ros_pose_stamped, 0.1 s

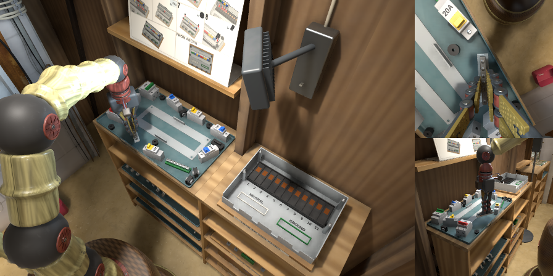R 497 249 71, 0 0 -100, -83 55 0, 9. Base. Camera 65 -386 919, 51 35 -79, 55 -84 -1
pose: {position: {x: 0.4973, y: 0.2493, z: 0.0713}, orientation: {x: -0.474, y: 0.881, z: 0.000, w: 0.001}}
gripper: {position: 0.0090}
base: {forward: 0.0000, left: 0.0000, turn_left: 0.000}

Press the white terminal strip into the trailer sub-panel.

pose: {position: {x: 0.4891, y: 0.2147, z: 0.1038}, orientation: {x: -0.477, y: 0.879, z: -0.006, w: 0.009}}
gripper: {position: 0.0000}
base: {forward: 0.0000, left: 0.0001, turn_left: 0.000}
